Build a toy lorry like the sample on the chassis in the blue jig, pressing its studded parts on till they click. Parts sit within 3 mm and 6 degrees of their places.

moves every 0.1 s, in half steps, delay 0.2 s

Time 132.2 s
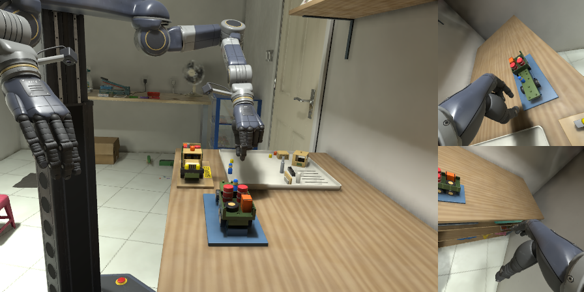C515 R432546381500600501579500439096t515488623i521606624m504606625r487607622l472604602e355548405 L519565469501600499480501598011t515472624i515434625m506457572r490460562l479461558e511480562

L492526616502508500500r500500502e415544598
L486528615500510500500r500499502e407544585
L482532607500510500500
L483536591502508500500
L489540558
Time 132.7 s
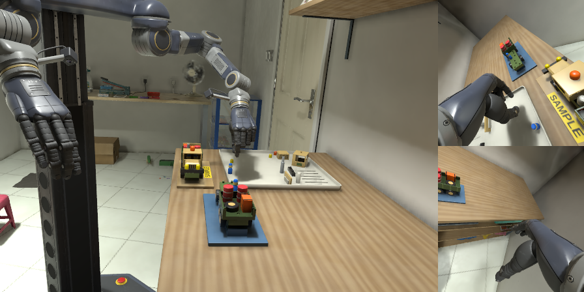C515 R432546381500600501579500439096t515488623i521606624m504606625r487607622l472604602e355548405 L518573500500600499487501599012t515472624i515434625m507457574r490460565l479461559e489489589

L495538526
L498524508502502500500
hold
hold
hold
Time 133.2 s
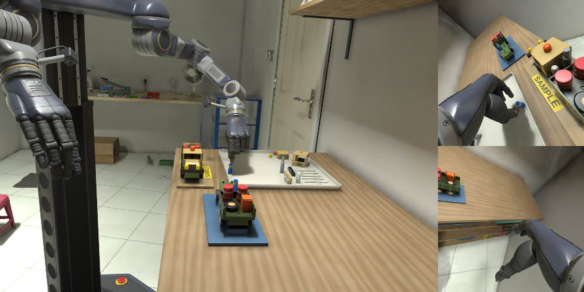C515 R432546381500600501579501439096t515488623i521606624m504606625r487607622l472604602e355548405 L516581511500600500490500600012t515472624i515434625m507457574r490460566l479461559e477498596

hold
L498514500
L498530500e506516494
L498534500e506518494
L500528502e502518496
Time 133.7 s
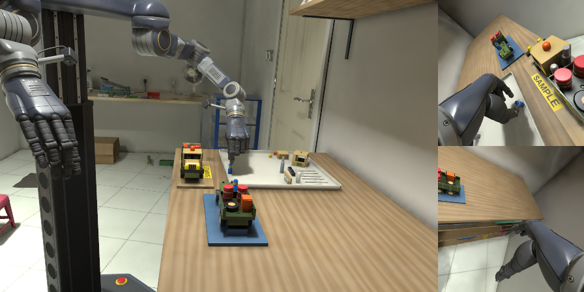C515 R432546381500600501579500439096t515488623i521606624m504606625r487607622l472604602e355548405 L515583511500600500490500600012t515472624i515434625m507457574r490460566l479461559e477498595

L498516500e500514498
Le500504500
hold
hold
hold
Lt500497500i500503500
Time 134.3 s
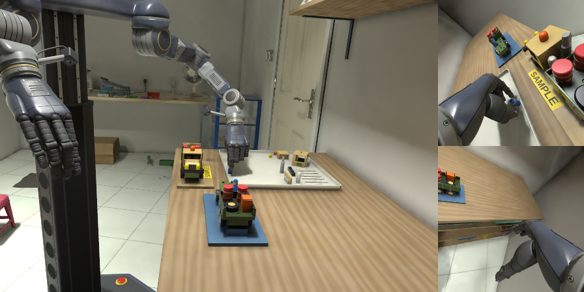C515 R432546381500600501579500439096t515488623i521606624m504606625r487607622l472604602e355548405 L516588511500600500490500600012t515472624i515434625m507457574r490460566l479461559e478502594

Lt500496500i500504500
hold
Lt500497500i500504500
Lt500497500i500504500
Li501504500
Lt500497500i501504500
Lt500499499i500502499
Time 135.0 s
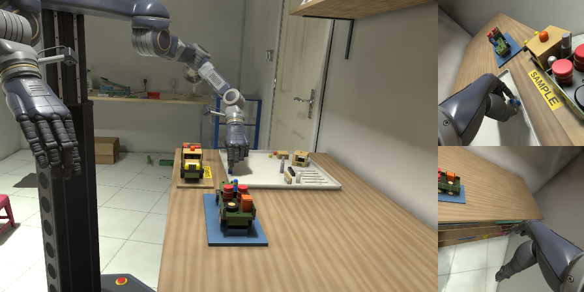C515 R432546381500600501579500439096t515488623i521606624m504606625r487607622l472604602e355548405 L516588511500600500490500600004t515468624i515439625m507457574r490460566l479461559e478502594

Lt501494498i501507498m500500498r500500498l500500499
L498500502t501489497i502511496m500500497r500500497l500500497
L498496502t501487496i502512496m500500497l501500497
L498474500m500500497r500500497
L498450494m500500497r500500497l501499498e504464504
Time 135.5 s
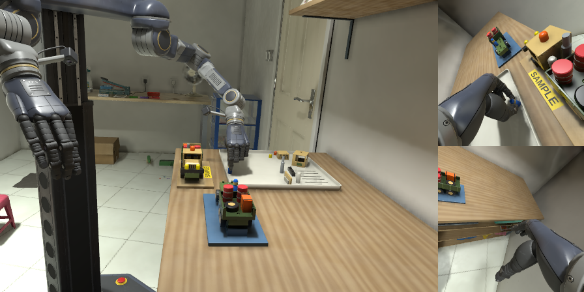C515 R432546381500600501579500439096t515488623i521606624m504606625r487607622l472604602e355548405 L516588511500600500490500600002t515467624i516442625m507457572r490460564l479461558e478502594

L502434470i502512496m500500497l500500498e529452489
L505428438m500500497r500500497l500500498e553450473
L507442408m500500497l500500498e579454452
L506462390m500500497r500499497l500499498e594460429
L500470382e595466411
